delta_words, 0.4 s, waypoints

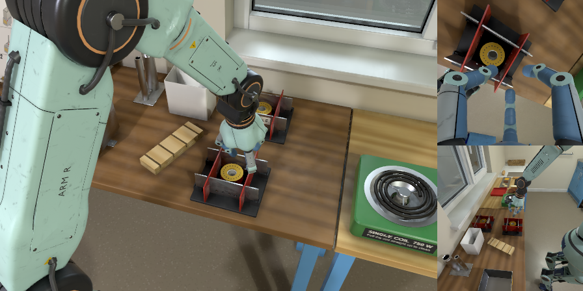R 50 666 593, 12 97 21, 95 -5 -31, 44, tips 0 -30 146, 26 15 146, -26 15 146. Base. Camera 1624, -1 73 68, 100 2 0

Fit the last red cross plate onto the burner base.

R left 54 up 34 near 25 tipaway 2 tipright 3 open 1t500499500i500500500m500500500 B500500500
